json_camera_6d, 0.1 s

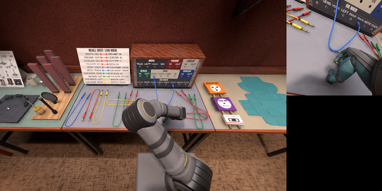R 142 160 789, -36 70 62, 30 -54 79, 17, tips 13 18 90, 14 59 91, 5 37 63. Base. Head 0 49. Camera 711, 0 -66 -75
{"arm": {"position": [0.142, 0.160, 0.789], "rotation": [-0.884, -0.467, 0.010, 0.295, -0.543, 0.786], "gripper": 0.017, "thumb": [0.013, 0.018, 0.090], "index": [0.014, 0.059, 0.091], "middle": [0.005, 0.037, 0.063]}, "base": [0.000, 0.000, 0.000], "head": [-0.001, 0.851]}

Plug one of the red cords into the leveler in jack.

{"arm": {"position": [0.144, 0.150, 0.775], "rotation": [-0.879, -0.477, -0.002, 0.297, -0.551, 0.780], "gripper": 0.013, "thumb": [0.014, 0.022, 0.090], "index": [0.015, 0.054, 0.090], "middle": [0.005, 0.037, 0.062]}, "base": [0.000, 0.000, 0.000], "head": [-0.001, 0.851]}
